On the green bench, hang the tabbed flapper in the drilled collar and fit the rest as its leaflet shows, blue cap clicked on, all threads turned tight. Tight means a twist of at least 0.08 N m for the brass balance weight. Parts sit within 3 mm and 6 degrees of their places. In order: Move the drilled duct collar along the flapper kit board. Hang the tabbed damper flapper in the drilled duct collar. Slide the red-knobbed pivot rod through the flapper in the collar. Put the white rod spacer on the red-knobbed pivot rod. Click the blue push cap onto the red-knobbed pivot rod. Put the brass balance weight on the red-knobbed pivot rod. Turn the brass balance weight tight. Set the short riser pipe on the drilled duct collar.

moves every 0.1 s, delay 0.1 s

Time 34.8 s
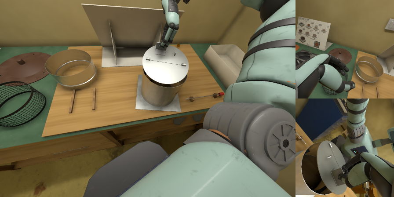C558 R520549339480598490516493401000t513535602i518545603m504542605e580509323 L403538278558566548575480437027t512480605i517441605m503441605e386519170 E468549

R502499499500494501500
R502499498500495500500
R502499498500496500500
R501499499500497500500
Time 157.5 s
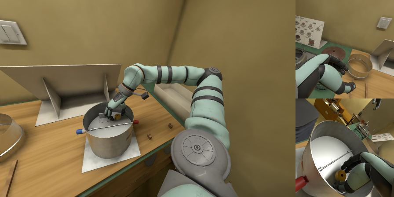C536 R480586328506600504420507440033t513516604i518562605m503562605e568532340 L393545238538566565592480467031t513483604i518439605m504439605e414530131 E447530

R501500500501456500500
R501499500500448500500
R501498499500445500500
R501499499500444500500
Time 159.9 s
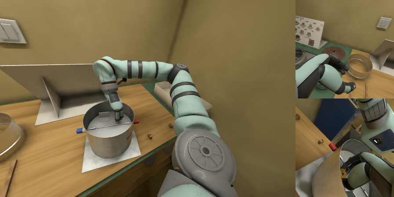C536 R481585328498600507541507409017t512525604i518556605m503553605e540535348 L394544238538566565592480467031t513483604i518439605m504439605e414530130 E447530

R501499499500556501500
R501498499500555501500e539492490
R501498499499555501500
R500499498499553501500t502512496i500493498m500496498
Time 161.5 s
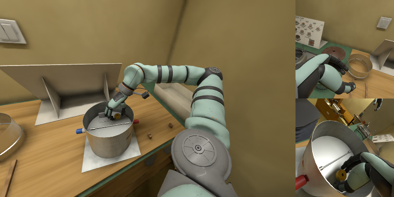C536 R481585328505600505426507434033t513516604i518562605m503562605e566533341 L394544238538566565592480467031t513483604i518439605m504439605e414530131 E447530

R501500499500453500500
R501499499500447500500
R501498500500444500500i500500501e458505511
R501498500501444500500
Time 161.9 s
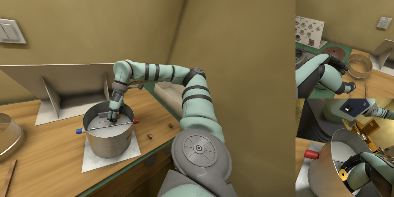C536 R481586328500600506493506400033t513517605i518562605m503562605e552536346 L394545238538566565592480467031t513483604i518439605m504439605e414530131 E447530

R501498499501444500500
R501499499501445499500
R500498500501445499500t500501500i500498500
R500498500501444499500t500505500i500494500m500495500
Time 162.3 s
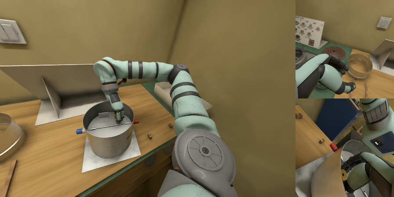C536 R481586328495600505561507421033t513517605i518562606m503562605e540536348 L394545238538566565592480467031t513483604i518439605m504439605e414530131 E447530

R501498499502444500500i500494500
R501498499502450500500t500505500i500493500
R501498500501459499500t500504500i500493499m500495500
R501498500501473500500t499504500i500499499m500495500
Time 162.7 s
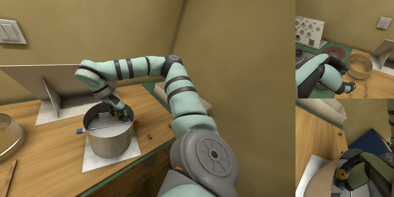C536 R481586328493600500599507488023t513522605i518556606m503557605e530528346 L394545238538566565592480467031t513483604i518439605m504439605e414530131 E447530

R501499500501487500500t499499500
Rm500495500
R501499500500501500500m500498500
R501499500500511500500t501511497i499495499m500499499
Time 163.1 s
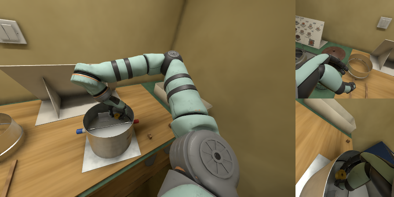C536 R481586328493600500600507506021t513520605i518556605m503552605e528525345 L394545238538566565592480467031t513483604i518439605m504439605e414530131 E447530

R501499500500524500500t501517496i499491498m500497498
R501499500500537501500t501512498i499494499m500498499
R502499499500548501500t502512497i500493498m500496498e515518507
R502499499499554500500t502513496i500491497
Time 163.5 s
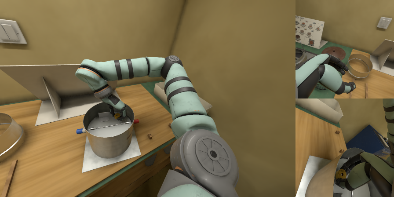C536 R481586328493600503593508464018t512524604i518555605m503553605e530529346 L394545238538566565592480467031t513483604i518439605m504439605e414530131 E447530

R502499500499556500500t502516495i500490497m500495498
R502499500500556500500t503517494i499488496
R501499499500555500500t503519494i499487496m501494498
R501499499499555501500t504520493
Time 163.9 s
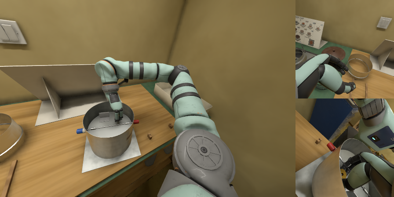C536 R481586328499600507525507404016t512524604i518555605m503552604e545538348 L394545238538566565592480467031t513483604i518439605m504439605e414530130 E447530

R501499499500556501500e539497493
R501499499500556501500
R501498498499556501500t504520493
R501498498499550501500t502510497i499494498m500497499
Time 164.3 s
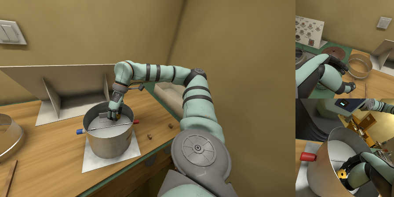C536 R480586328505600506444507417016t512524604i519554605m504552605e562535344 L394545238538566565592480467031t513483604i518439605m504439605e414530131 E447530

R501498498500540501500t501500500i500501500m500500499
R501499498500525501500t500499500m500501500
R500499498500510501500t500499500i500502500m500502500
Rt501499500i500502500m500502500
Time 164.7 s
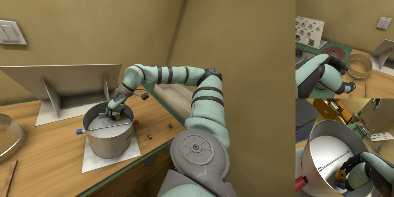C536 R480586328506600503416507446020t511521605i519555605m504553605e568533340 L394545238538566565592480467031t513483604i518439605m504439605e414530131 E447530

Rt501498500i500504500m500503500
Rt502495499i500506500m500508500
Ri499504500
R501498500t501497500
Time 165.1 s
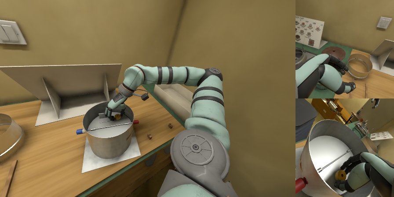C536 R480586328506600504416507446029t512518604i519560605m504558605e568532340 L394545238538566565592480467031t513483604i518439605m504439605e414530131 E447530

R501498500500498500500
R502498500500487500500t500500501m500501501
R502499500500473500500i500501500
R502499500500459499500
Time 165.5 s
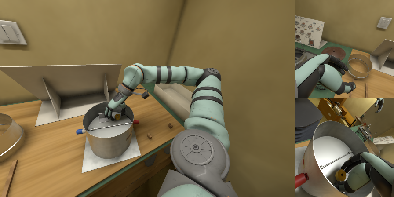C536 R481586328505600504425507435033t512516605i518561605m504562605e567533341 L393545238538566565592480467031t513483604i518439605m504439605e414530131 E447530

R501499500500449499500e466509514
R500498499500445500500
R500498499501445500500
R501498500501444500500
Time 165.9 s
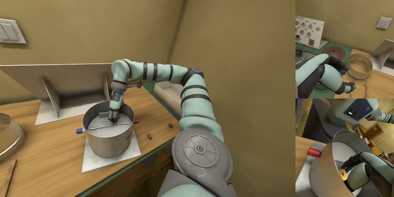C536 R481585328500600507491507401033t513517605i518562605m504562606e555536346 L394544238538566565592480467031t513483604i518439605m504439605e414530131 E447530

R502498500500444499500
R501499499501445499500
R500499499501445500500t500504500i500498501m500497500
R500498499501444500500t500506500i500496501m500494500
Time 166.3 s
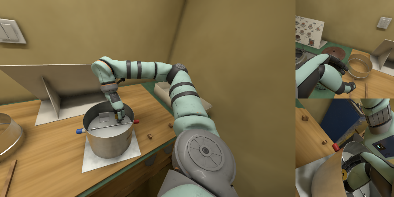C536 R481586328494600504568507427033t513517605i518562605m504562606e539536348 L394544238538566565592480467031t513483604i518439605m504439605e414530131 E447530

R501498500501445499500t500506500i500495500
R501498500501454499500t500506500i500493500m500494500
R501498500501464500500t500505500i500493500m500494500
R501499500501478500500t500505500i500499500m500500499
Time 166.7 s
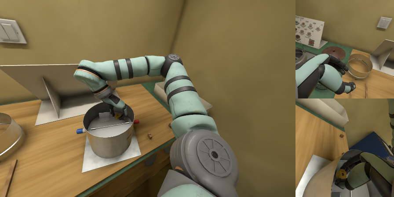C536 R481585329493600499599507492021t513523605i518557606m504555606e529528346 L394545238538566565592480467031t513483604i518439605m504439605e415530131 E447530

R501499500501491500500t501508498i500494498m500498499
R501499500501499500500t501516494i499489496m500496498
R501499500500504500500t502522491i499484494m500492497
R501499500500516501500i499485495
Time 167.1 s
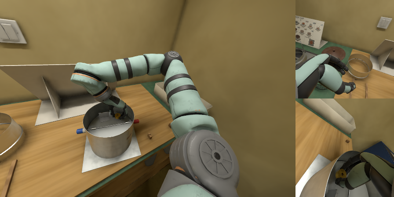C536 R481585328494600500600506504018t513525605i518556606m503554605e528525345 L394545238538566565592480467031t513483604i518439605m504439605e414530131 E447530

R502499500500529501500i500484494
R502498500500542500500i500484495
R502499499500551500500e516518506
R502499499500554500500
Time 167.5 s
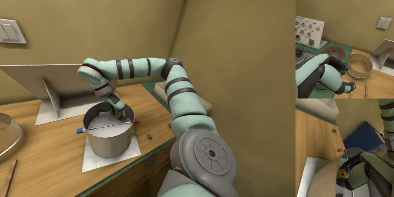C536 R481585328494600504584507447016t511525604i519555605m503553604e533532347 L394544238538566565592480467031t513483604i518439605m504439605e414530131 E447530

R502498499500555500500
R501499500500556501500
R501499499500556501500t505521492
R501498499499556501500
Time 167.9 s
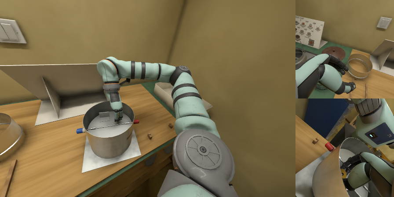C536 R481585328498600507527508404016t511525604i519555605m503553604e543537348 L394544238538566565592480467031t513483604i518439605m504439605e414529130 E447530

R501498499499556501500
R501499499500556500500
R501499499500555500500t504516495i498488497m500496499
R501498498500546501500t501506499i499496499m500499500
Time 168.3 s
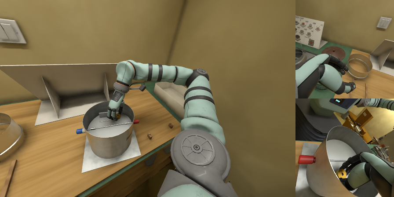C536 R481586328506600506438508422016t511525604i519555606m503553604e563535343 L394544238538566565592480467031t513483604i518439605m504439605e414530130 E447530

R500498498500535502500t500499500i500501500m500501500
R500498499500520501500i501501500m500501500
Rt501499500i501502500m500502500
R501499499t501499500i500503500m500503500
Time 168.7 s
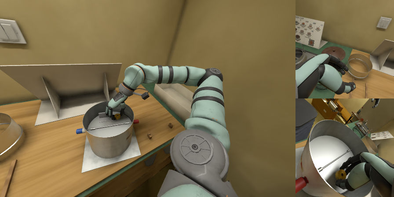C536 R481585328506600504416507447020t511522604i520556606m503554605e569533340 L394544238538566565592480467031t513483604i518439605m504439605e414530131 E447530

Rt501495500i500506500m500506500
Rt501493499i499505499m500506500
Rt501495500i499503500
Rm501503500
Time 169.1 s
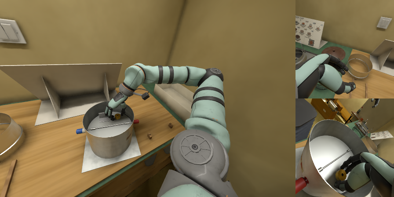C536 R481585328506600504416507446031t512517604i519562605m503560605e569532340 L394544238538566565592480467031t513483604i518439605m504439605e414530131 E447530

R500499499500493500500t501500500i499500500
R500499499500480501500
R501499499500467501500e480507510
R501499499500455500500
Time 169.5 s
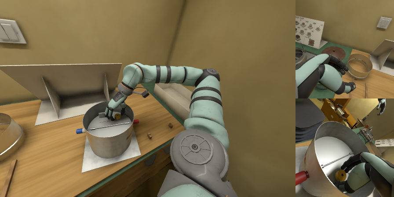C536 R481586328504600505434506425033t512517604i518562605m504562605e565534342 L394545238538566565592480467031t513483604i518439605m504439605e414530131 E447530

R501498500500447500500
R501499500501444500500
R501499500501444500500
R501499500501444499500e457499506
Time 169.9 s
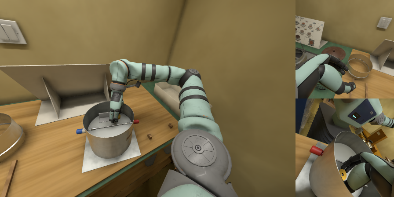C536 R481586328499600507500507400032t513517604i518562605m504562605e553538347 L394545238538566565592480467031t513483604i518439605m504439605e414530131 E447530

R501498499501445499500
R500498499501445499500
R500498499501445500500t500504500i500495500m500496500
R501498499501444500500
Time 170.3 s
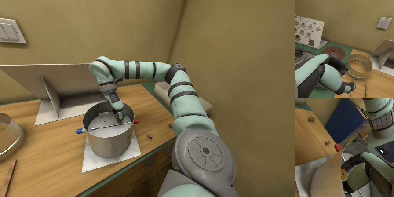C536 R481585328493600503581507441031t513517604i518561605m504561605e534534347 L394544238538566565592480467031t513483604i518439605m504439605e415529130 E447530

R501498500502448499500t500504500i500495500m500496500
R501498500502458500500t500503500i500501500m500496500
R501499500501470500500t500503500m500496500
R501499500500484500500t500503500m500496500
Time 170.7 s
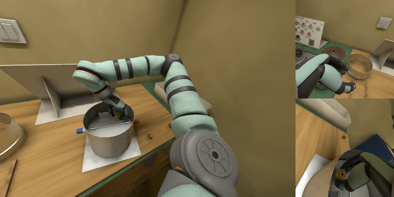C536 R481585328493600499600507501023t513522604i518559605m504556605e528526345 L394544238538566565592480467031t513483604i518439605m504439605e414530131 E447530

Rt500503500m500496500
R501499501501501500500t500504500m499500500
R501499500501508500500t500501500i500498500m500499500
R501499499500521500500t501507498i499494499m500498499
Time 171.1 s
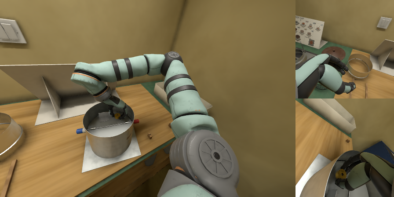C536 R481585328493600500600507504021t513523604i518560605m503555605e528526345 L394544238538566565592480467031t513483604i518439605m504439605e414530131 E447530

R502499500500534500500t501510497i499492498m500496498
R502499500500546500500i500494499m500497499
R502499500499553500500t501510497i500493498m500497499e519519506
R502499500499555500500t501512496i500492498m500496499
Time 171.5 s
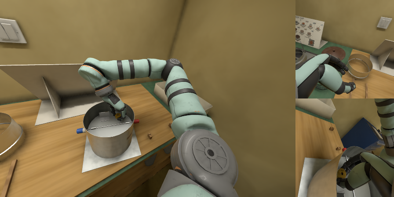C536 R481585328494600504586507449018t512525604i518557605m503554605e532532347 L394545238538566565592480467031t513483604i518439605m504439605e415530131 E447530

R502499499500556501500t502514495i499490497
R502499499500556501500t503516495i499489497m500495498
R501498499499556500500t503518494i499489497m501495498
R501499498499556500500
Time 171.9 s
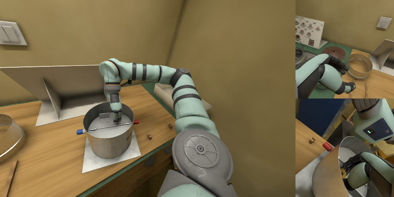C536 R480586329500600507509507401017t512525604i518556605m503553604e548540348 L393545238538566565592480467031t513483604i518439605m504439605e414530131 E447530

R501499498500556501500t503520493i499487496m501494498
R501498498500556501500m500494498
R501498498499551501500t502511497i500493498m500497499
R500498498499542501500t500501500i500499500m500500499
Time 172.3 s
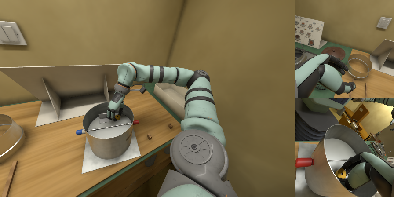C536 R480587329505600505433507426017t512525604i517556605m503552604e564536343 L393545238538566565592480467031t513483604i518439605m504439605e414530131 E447530

R500498498500529501500t500499500i500501500m500501500
R500498498500513501500t501499500i500502500m500502500
Rt501499499i500503500m500502500
R501499499t501499500i500503500m500503500
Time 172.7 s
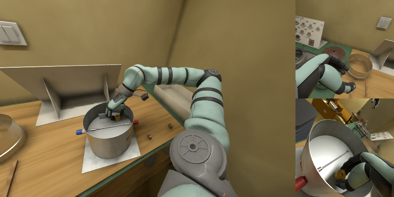C536 R480586328506600503416507446022t511522604i518558605m504554604e568534341 L393545238538566565592480467031t513483604i518439605m504439605e414530131 E447530

Rt502495500i500505500m500507500
Rt502494500i500503500
Rt501496500
R501499499500494500500
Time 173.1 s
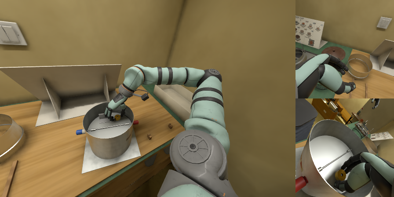C536 R480586328505600503416506445031t513517604i518562605m503560604e568534341 L393545238538566565592480467031t513483604i518439605m504439605e414530131 E447530

R501499500500482500500m500501500
R501499500501468500500m500501501e479509510
R501499500501455499500
R501499500500447499500
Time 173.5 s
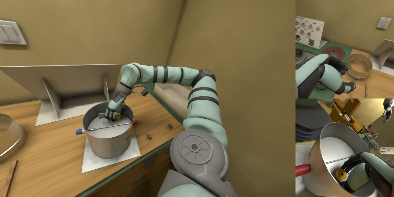C536 R481586328504600506441507420033t513516604i518562605m503562605e564535343 L394545238538566565592480467031t513483604i518439605m504439605e414530131 E447530

R501498500500445500500
R501499499500444500500
R501498499500444499500e457499506
R501498500501444499500
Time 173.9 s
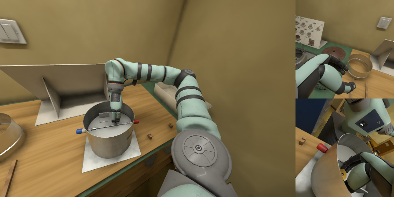C536 R481586328498600506520507402033t513517604i518562605m503562605e549540348 L394544238538566565592480467031t513483604i518439605m504439605e414530131 E447530

R500498500501444500500
R500498499501445500500t500504501i500496501m500495500
R501499499501444499500
R501499500501448499500t500505500i500495500m500495500
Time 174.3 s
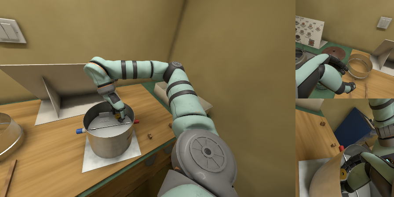C536 R481585328493600502591507459028t513519605i518560606m503559605e532532347 L394544238538566565592480467031t513483604i518439605m504439605e415529131 E447530

R501498500501457500500t500506500i500499500m500495500
R501498500501470500500t500506500m500495500
R501499500501485500500t500505500i500501500m500494500
R501499500501495500500t500503499i500497499m500499499
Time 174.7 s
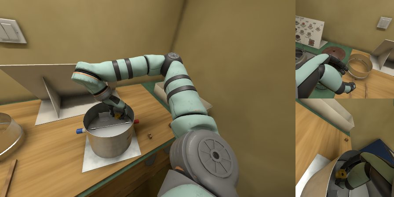C536 R481585328493600499600507503021t513524605i518559606m503555606e528527345 L394544238538566565592480467031t513483604i518439605m504439605e414529131 E447530

R501499500500500500500t500509497i500492498m500497498
R501499500500508500500t501516494i499488497m500495497
R501499500500521500500t501517494
R502499500500535500500t502514495
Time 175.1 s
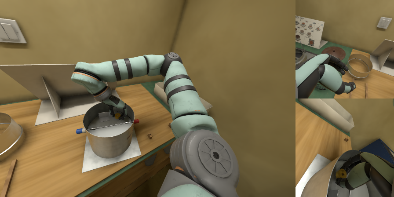C536 R481585328493600500600507496017t512525604i518557605m503554605e528527345 L394544238538566565592480467031t513483604i518439605m504439605e414530131 E447530

R502498499500546501500
R502499499500553501500t502515495m501494498e519520506
R502499499500555500500t502517495i500488497
R502499499500556500500t502519493i500487496m501494498
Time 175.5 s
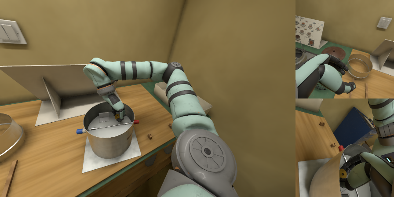C536 R481586328495600505573507432017t512525604i517556605m503554605e534536348 L394545238538566565592480467031t513483604i518439605m504439605e414530131 E447530

R501500499500556501500t503520493i500487496m500493498
R501499500500555501500
R501498499500556501500t504521492
R501498499500556501500
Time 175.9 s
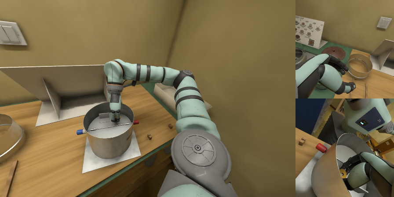C536 R480587329501600508498508400017t512525604i519555605m503553605e548541348 L393546238538566565592480467031t513483604i518439605m504439605e414530131 E447530

R501499499499556501500
R500499499499551501500t502512497i499493498m501497499
R500498498500542501500t500501500i500499500m500499500
R500498498500529501500t500499500i500501500m500501500
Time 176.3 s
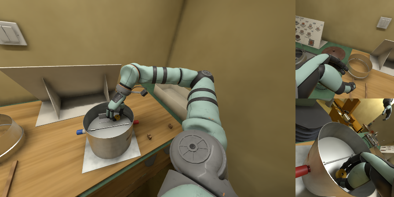C536 R480587329506600505427508432017t512525604i518556605m503553605e564537343 L393545238538566565592480467031t513483604i518439605m504439605e414530131 E447530

R501499499500513501500t500499500i500502500m500502500
R501499499t501499500i500503500m500502500
Rt501498500i500503500m500503500
Rt501494500i500506500m500507500
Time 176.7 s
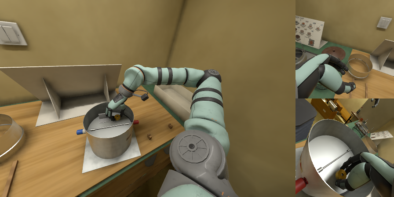C536 R480587328506600503416507447022t511522605i519558605m503555605e568534341 L393546238538566565592480467031t513483604i518439605m504439605e414530131 E447530

Rt501494500i499503500
R501498499t501496500
R501498499500498500500
R501498499500490500500
